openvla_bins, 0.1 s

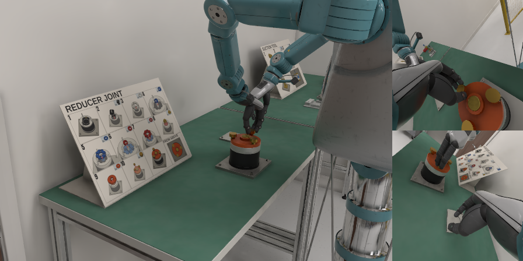R 237 -56 1528, -2 94 35, -88 15 -45, 10, tips 16 29 124, 15 65 126, 7 43 74. L 188 -4 1341, -3 93 36, -74 22 -64, 16, tips 16 -30 124, 23 -62 125, 6 -61 125. Base. Camera 589, 3 -93 -36

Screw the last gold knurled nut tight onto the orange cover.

128 128 128 128 128 128 28 128 128 128 128 128 128 128 128 128 128 128 128 128 141 133 4 128 128 128 128 128 128 128 128 128 128 128 128
